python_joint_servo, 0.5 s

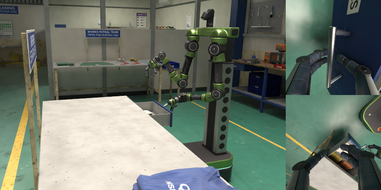R joints 15 6 142 -14 -98 -159, 470 -340 987, 25 0 -97, -74 64 -19, 34, tips 0 -26 146, 12 26 146, -12 25 147. L joints -57 -12 93 -80 -56 -88, 431 -21 686, 60 0 -80, 80 0 60, 20, tips 0 17 145, 12 -19 146, -12 -20 147. Torso joints 546. Base. Camera 1407 2205 1441, -31 -92 -23, -95 32 1
right.servo_j([0.255, 0.111, 2.478, -0.236, -1.707, -2.778])
right.gripper.move(0.034)
right.move_thumb(0.000, -0.026, 0.146)
right.move_index(0.012, 0.026, 0.146)
right.move_middle(-0.012, 0.025, 0.147)
left.servo_j([-0.988, -0.213, 1.627, -1.398, -0.975, -1.536])
left.gripper.move(0.020)
left.move_thumb(0.000, 0.017, 0.145)
left.move_index(0.012, -0.019, 0.146)
left.move_middle(-0.012, -0.020, 0.147)
torso.move(0.546)
base.move(0.000, 0.000, 0.000)

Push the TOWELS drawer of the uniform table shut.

right.move_middle(-0.012, 0.026, 0.147)
left.servo_j([-0.970, -0.202, 1.609, -1.426, -0.955, -1.516])
left.gripper.move(0.027)
left.move_thumb(0.000, 0.025, 0.145)
left.move_index(0.012, -0.019, 0.147)
